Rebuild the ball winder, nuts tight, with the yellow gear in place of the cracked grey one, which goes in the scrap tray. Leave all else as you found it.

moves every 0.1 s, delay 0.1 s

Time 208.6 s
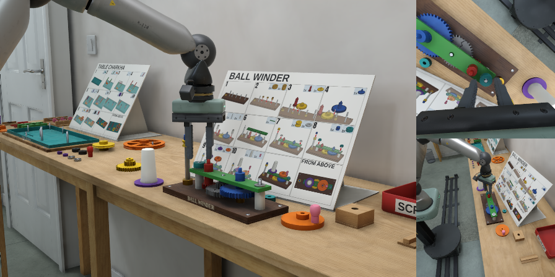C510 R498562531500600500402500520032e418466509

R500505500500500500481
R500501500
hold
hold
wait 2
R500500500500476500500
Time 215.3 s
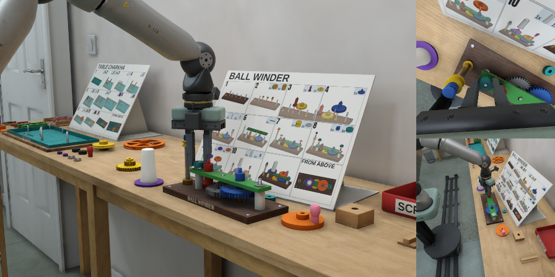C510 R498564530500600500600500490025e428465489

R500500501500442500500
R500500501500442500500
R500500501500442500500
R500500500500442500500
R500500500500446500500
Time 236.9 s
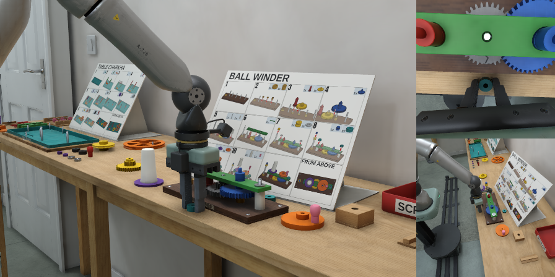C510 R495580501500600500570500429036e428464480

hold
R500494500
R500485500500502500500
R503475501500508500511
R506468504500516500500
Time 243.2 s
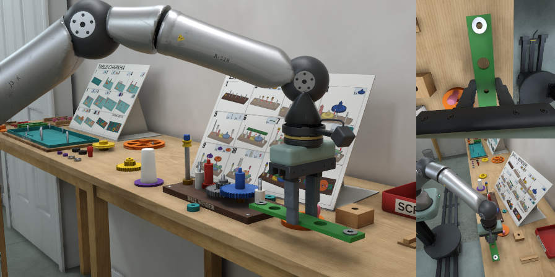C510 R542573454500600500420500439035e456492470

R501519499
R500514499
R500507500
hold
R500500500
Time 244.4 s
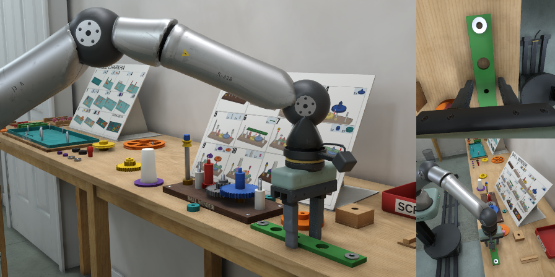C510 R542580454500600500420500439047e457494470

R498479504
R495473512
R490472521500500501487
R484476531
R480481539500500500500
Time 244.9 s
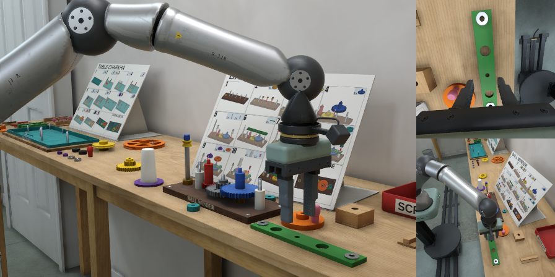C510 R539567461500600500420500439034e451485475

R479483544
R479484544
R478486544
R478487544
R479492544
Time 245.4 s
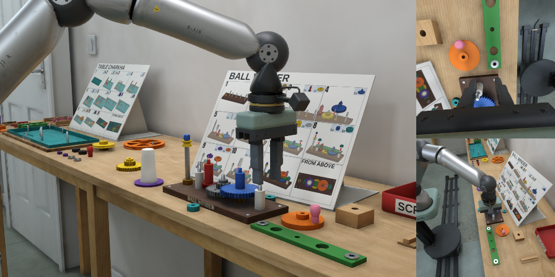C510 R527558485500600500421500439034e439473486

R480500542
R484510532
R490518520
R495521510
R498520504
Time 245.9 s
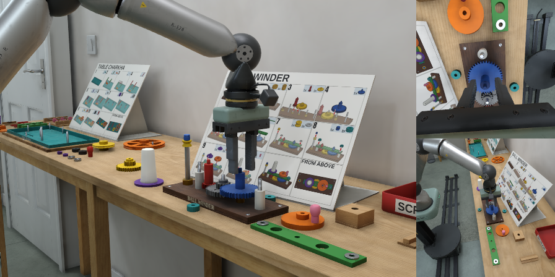C510 R519563503500600500420500439034e435472492

R500513501
R501505500
R500501500
R500500500500500500466
hold
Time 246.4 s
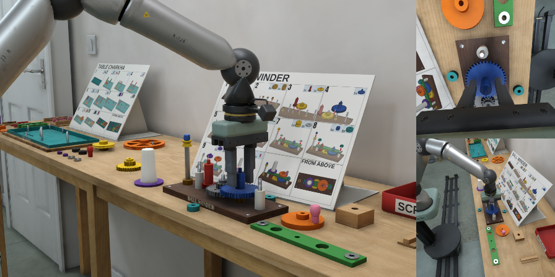C510 R519567503500600500420500439020e437473492

hold
hold
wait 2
R500493500
R500485500
R500481500
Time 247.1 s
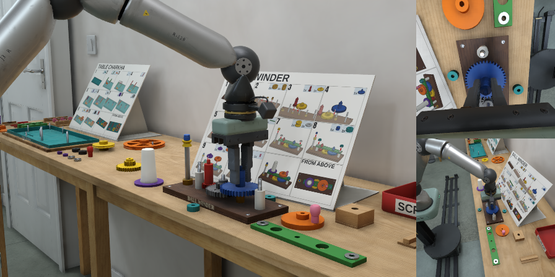C510 R519563503500600500420500439019e436472492

R500480501
R497473504
R494467508
R488465519
R481467530
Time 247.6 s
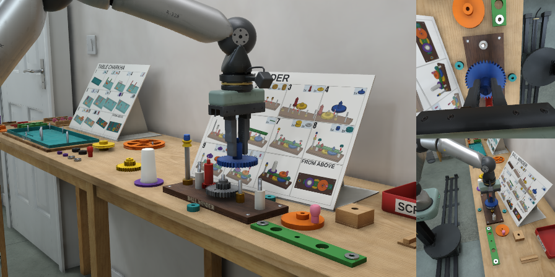C510 R516548508500600500420500439019e430467492

R476473539
R474482543
R472489545
R471493546
R471497546
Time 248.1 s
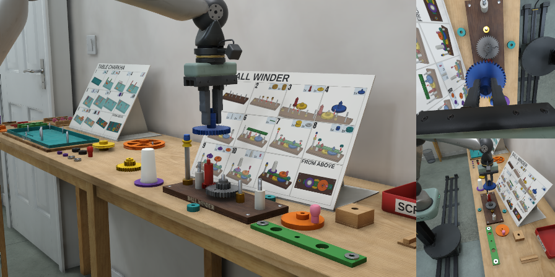C510 R502539531500600500420500439019e419463498

R471499547
R471499546
R471500546
R471505546e495502512
R472512545
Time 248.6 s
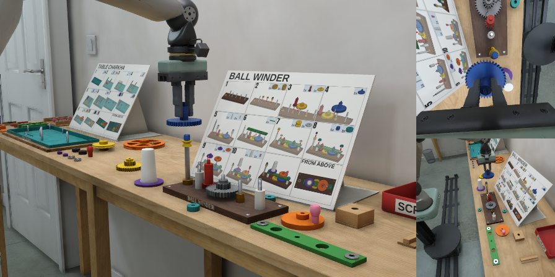C510 R485539557500600500420500439019e414463505

R476523539
R479534534
R485544525
R489549517
R494549509
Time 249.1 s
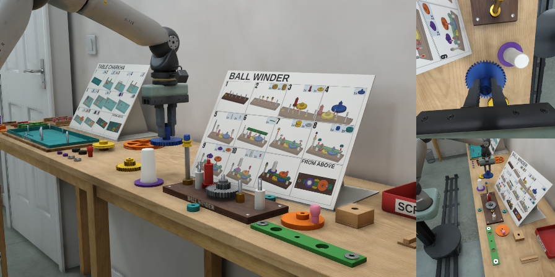C510 R475560574500600499421500439019e415468516

R497544505
R499533501
R500521500
R500509500
R500503500
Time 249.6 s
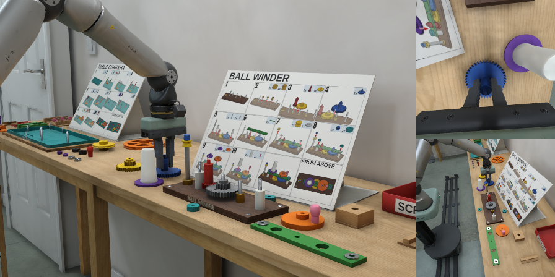C510 R475575575500600500420500439019e418472520

hold
hold
R500501499500500500515
hold
R500500500
hold
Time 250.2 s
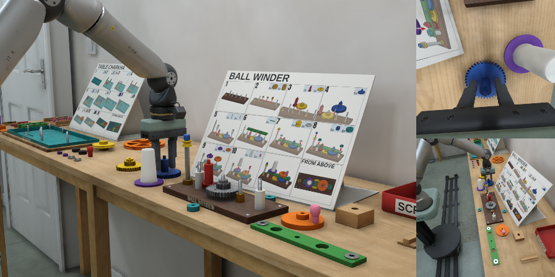C510 R475576575500600500420500439034e418472520

R500493500
R500483499500499500500
R502470497500497500506
R504459494499494499500
R507453488498489499500
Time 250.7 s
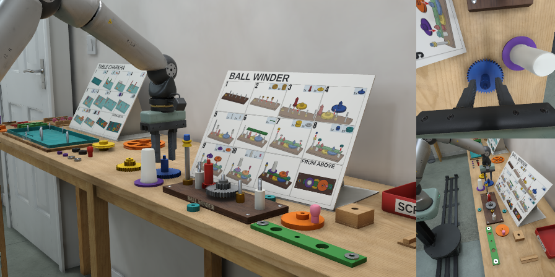C510 R475566574500600500423500437040e415468516

R511454481498483498500
R516460473497477496500
R519466467497470495500
R523475462497465495500
R526483458497461493500
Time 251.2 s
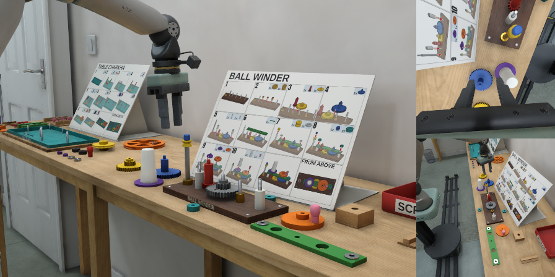C510 R483544560508600497457501410040e412461504

R526490457498459492500
R526496457499458492500
R527501457501458492500
R527504458502459492500
R525509459503459493500
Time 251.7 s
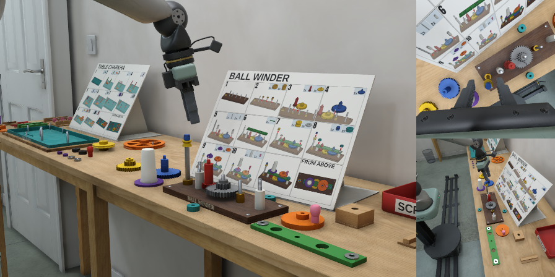C510 R498541536522597509534501406040e409456488

R523516461504460494500
R521523465505464494500
R518532470504469495500
R513540477503476497500
R508544485503484499500
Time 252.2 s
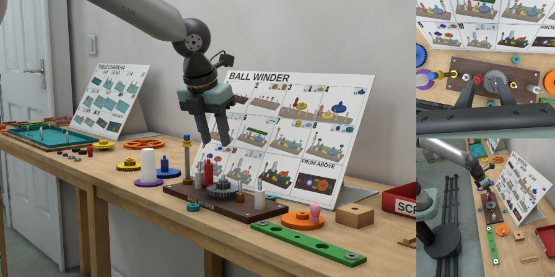C510 R509553517519593530585500447040e421460476

R504540492502491499500
R501531497
R500519500
R500509500
R500503499499500500460
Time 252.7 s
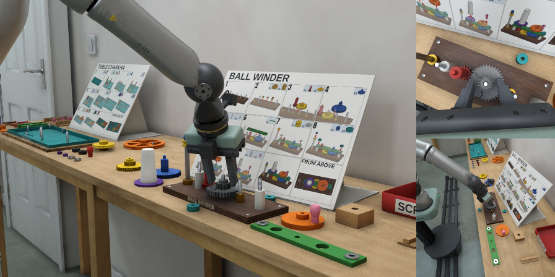C510 R511570514516592535590500457040e429465473

hold
R500500500500500500500
hold
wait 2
R500493500
R500486501
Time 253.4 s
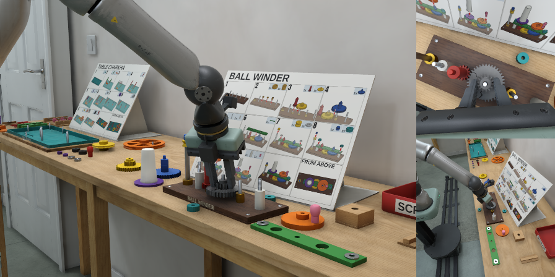C510 R511570514516593534590500457030e429465473

R500484500
R500484500
R500484500
R500483500
R500479500
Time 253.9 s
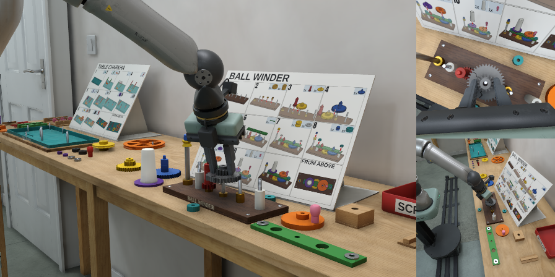C510 R511560514516593534590500457030e425462474

R500476500
R500479500
R500484500
R500491500
hold
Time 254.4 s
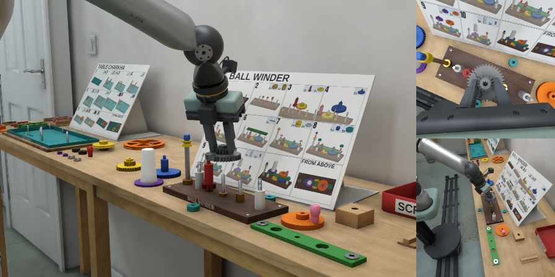C510 R511551514516593534590500457030e421460474

hold
hold
B500497500
B500489500
B500478500
B501467499
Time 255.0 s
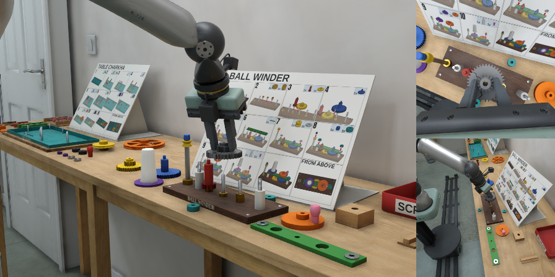C510 R513550511516593534590500457030e424460470

B501457499
B500449499
B501443499
B501438499
B501436499
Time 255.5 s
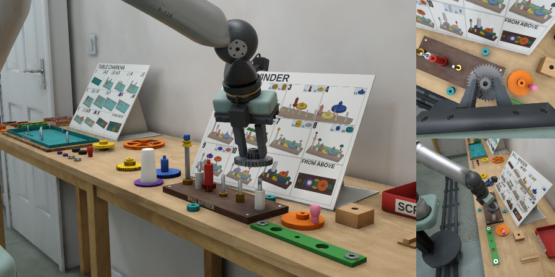C510 R529551490516593534590500457030e441460447

B501436499
B501439499
B501443499
B501449499
B501457500
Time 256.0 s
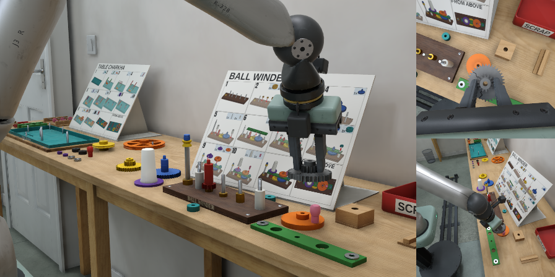C510 R550551462516593534590500457030e462460421

B500466500
B501476500
R500500501 B501488499
hold
hold
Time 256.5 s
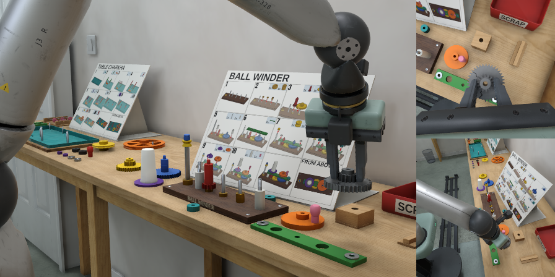C510 R559551451516593534590500457030e469460412

hold
hold
hold
hold
R502496502500501500500
R506493506500502500500
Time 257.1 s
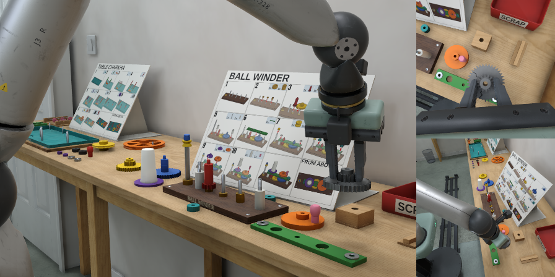C510 R559550451516593534590500456030e469460412

R515495513500506500500
R524501520500510500500
R531505527500512500500
R534507531500514500500
R536509531500514499500
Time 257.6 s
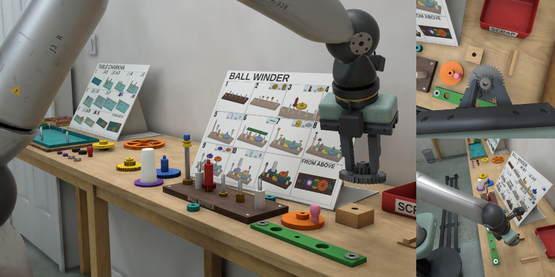C510 R573550463522593530580501440030e479466420

R536509531500514499500
R536509531500515499500
R535511532500515499500
R535511531500514499500
R535511531500514499500
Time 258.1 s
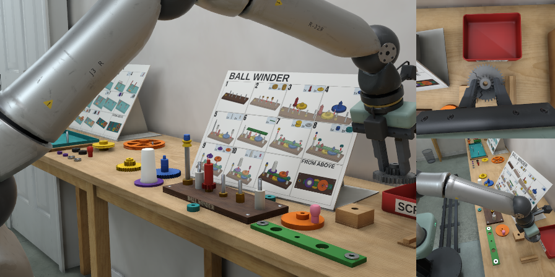C510 R593556480530593523561500421030e493482436

R534511530500514500500
R531511527501512500500
R523512520501509499500
R514510512500506499500
R506506506
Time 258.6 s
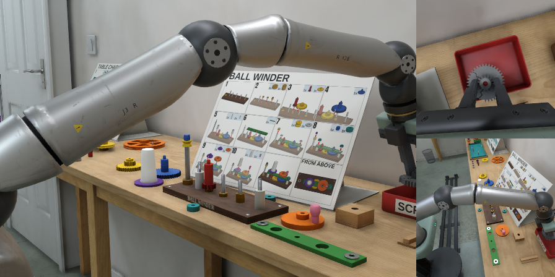C510 R606562492533593517544500410030e504505448

hold
hold
hold
R500502500
R500505500
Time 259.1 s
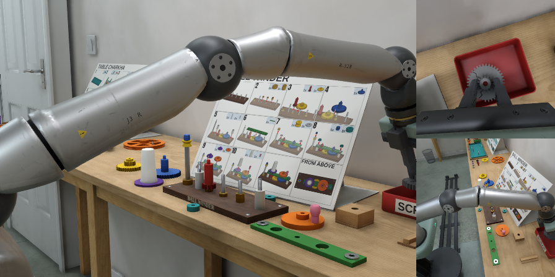C510 R607563493534593516543500410030e504506448

R500517501
R500528502
R500527501
R500518500
R500509500
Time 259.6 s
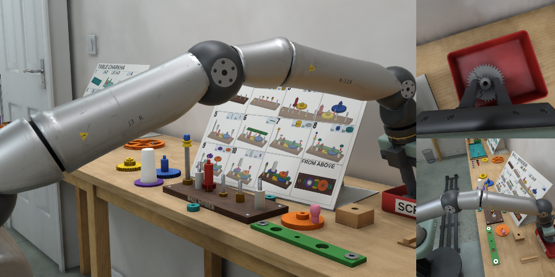C510 R607573493534593516543500410030e505508449

hold
hold
R500500500500500500514
hold
hold
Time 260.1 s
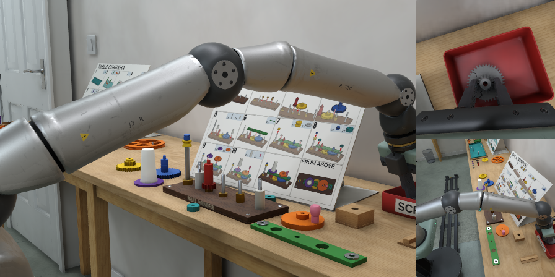C510 R608575493534593516543500410044e505509449

hold
R500498500
R499488500
R496475500500501500500
R487464499500503501500
R478458499499505501500
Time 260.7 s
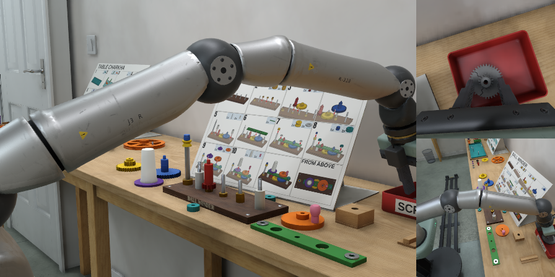C510 R605565493534593516541500409044e502503449

R468459499499508502500
R460466499499510503500
R455473499499511503500
R451477501499512503500
R449482503499513504500
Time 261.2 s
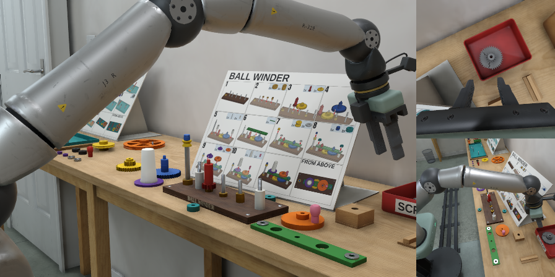C510 R586548493533594509526501403044e483479450

R448486505499514504500
R447489508499515504500
R446491510499515504500
R447494512499515505500
R448495514500515505500
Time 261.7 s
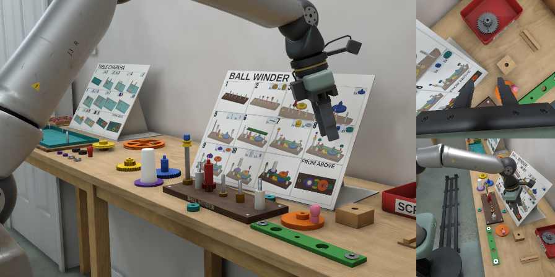C510 R556541497528596500499501400044e463466451

R448497518500515504500
R448498520500515504500
R450499523501515504500
R451500524501515504500
R452501526501516504500
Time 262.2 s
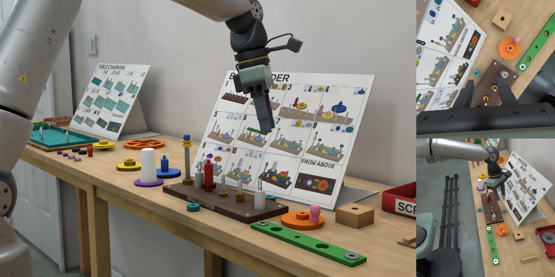C510 R525540510519598494467501406044e450462453

R454502529501516504500
R455502531502515504500
R457503533502515504500
R459503535502515504500
R460505538502514504500
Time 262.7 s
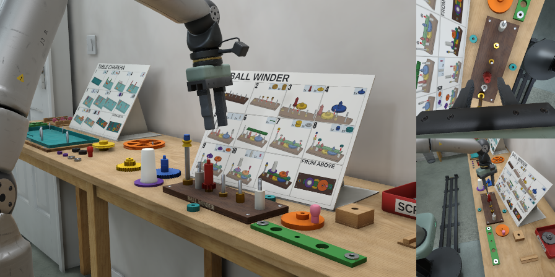C510 R501541528510599493441500420044e443464460

R462506539502514503500
R463507540503515503500
R466509541503514503500
R468511542503513502500
R469515544503513502500
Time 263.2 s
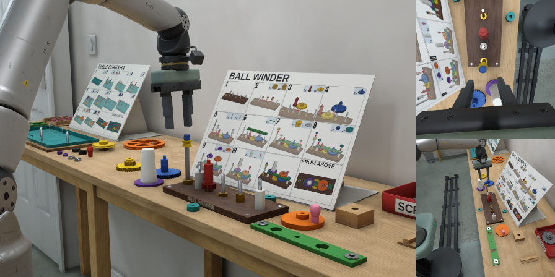C510 R483545548504600495423500437044e439473473

R471518543503513502500
R476524539503511502500
R480528533503509501500
R488527522502506501500
R495523511501503500500
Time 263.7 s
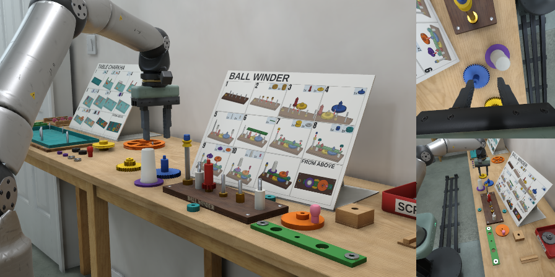C510 R469557569500600499411500454044e437486486

R499513504
R499504501
hold
hold
B500502500
